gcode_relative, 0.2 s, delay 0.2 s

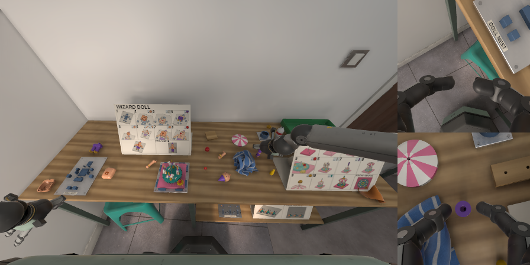R 585 -354 80, 56 -10 -83, -18 -98 0, 31, tips 0 -25 145, 23 103 129, 0 24 146, -23 101 130. L 275 598 72, 26 36 -89, 82 -58 1, 20, tips 0 20 129, 23 -103 129, 0 -18 130, -23 -103 129. Base. Head 0 46. Camera 133 1 677, 69 0 -72, 0 -100 0

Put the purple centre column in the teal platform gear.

T1 G91 G1 X0.0 Y0.0 Z0.0 A0.0 B0.0 C0.0 S22.8
T1 M100 (thumb) 0.0 5.1 0.1
T1 M100 (middle) 0.0 -3.4 0.0
T1 M100 (ring) 0.0 -1.3 1.3
T2 G91 G1 X0.0 Y0.0 Z0.0 A0.0 B0.0 C0.0 S20.6
